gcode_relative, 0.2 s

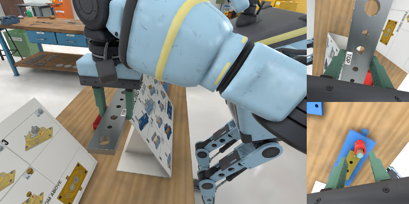R 428 -303 1012, 0 0 -100, -76 -64 0, 42. L 470 447 1150, 0 0 -100, 100 5 0, 48. Base. Camera 363 732 1380, 8 -83 -56, -99 -12 5

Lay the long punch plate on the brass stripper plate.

T2 G91 G1 X-12.0 Y-54.3 Z0.1 A-0.1 B0.0 C-0.3 S37.8
